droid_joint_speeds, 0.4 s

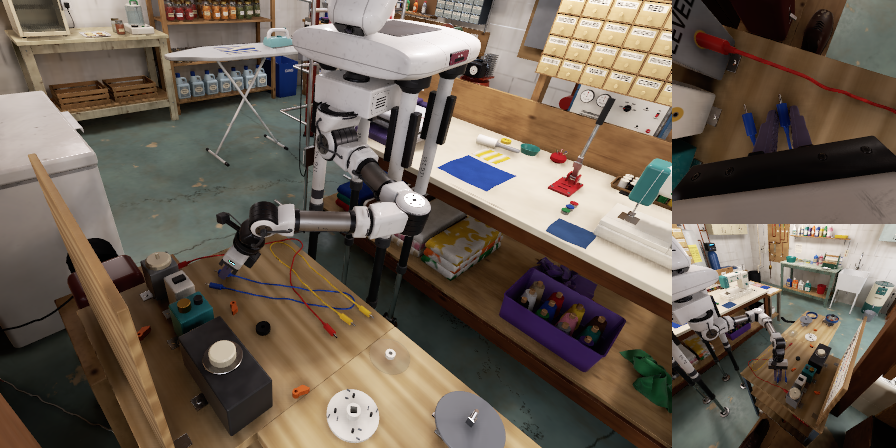R joints -75 82 91 119 85 66 26, 694 9 15, 19 -46 -87, -92 -38 0, 17. Torso joints 614. Base. Camera 1139 639 710, -68 -46 -58, -61 79 9

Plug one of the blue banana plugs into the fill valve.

[-0.01, 0.02, -0.03, 0.00, -0.03, 0.02, 0.00, 1.00, 0.000, 0.000, 0.000, 0.000]
